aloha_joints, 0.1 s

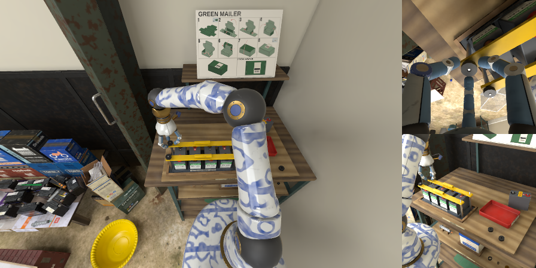R joints -2 39 49 87 -30 69 -149, 476 284 992, 0 -1 -100, -90 -43 0, 35, tips 0 -25 146, 22 13 146, -22 13 146. Torso joints 525. Base. Camera 19 148 1548, 67 -2 -74, -4 -100 0
[-0.041, 0.673, 0.851, 1.520, -0.532, 1.198, -2.606, 0.25, 0.000, -0.025, 0.146, 0.022, 0.013, 0.146, -0.022, 0.013, 0.146, 0.525, 0.000, 0.000, 0.000]

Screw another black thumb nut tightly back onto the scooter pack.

[-0.042, 0.669, 0.844, 1.522, -0.526, 1.195, -2.579, 0.19, 0.000, -0.021, 0.146, 0.018, 0.011, 0.146, -0.019, 0.011, 0.146, 0.525, 0.000, 0.000, 0.000]
